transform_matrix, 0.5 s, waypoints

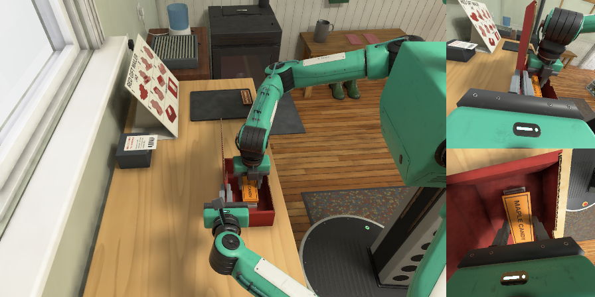R 569 46 47, 0 -1 -100, -99 -12 0, 49. L 640 159 165, 8 -98 -17, -100 -8 1, 5. Base. Camera 604 674 836, 6 -71 -70, -100 -7 -1
right matrix: 0.125 -0.992 0.005 0.569 -0.992 -0.125 -0.005 0.046 0.006 -0.004 -1.000 0.047; gripper: 0.049
left matrix: 0.028 -0.997 0.078 0.640 -0.168 -0.082 -0.982 0.159 0.985 0.015 -0.170 0.165; gripper: 0.005
base: 0.000 0.000 0.000

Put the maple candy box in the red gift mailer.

right matrix: 0.125 -0.992 0.005 0.569 -0.992 -0.125 -0.006 0.043 0.006 -0.004 -1.000 0.047; gripper: 0.040
left matrix: 0.031 -0.997 0.076 0.640 -0.166 -0.080 -0.983 0.160 0.986 0.018 -0.168 0.165; gripper: 0.000
